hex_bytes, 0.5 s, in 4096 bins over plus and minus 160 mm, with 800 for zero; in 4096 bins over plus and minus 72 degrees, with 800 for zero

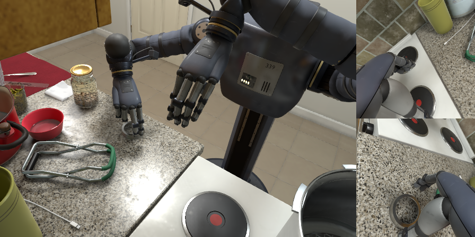R -91 514 591, 1 100 0, 36 0 -93, 89, tips 15 -5 125, 24 99 125, 6 100 125, -10 40 66, -22 39 60. L 51 307 423, 0 100 0, 56 0 83, 96, tips 15 12 123, 21 -106 124, 4 -106 125, -13 -107 122, -28 -104 102. Camera 559, 6 64 77, 100 -9 0

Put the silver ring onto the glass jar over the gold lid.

7F07F99318008008002008027ED7F57FF7F97F48007EE8008017FD811800800800800800800800800800000800800800800800800800800800800800800800800800
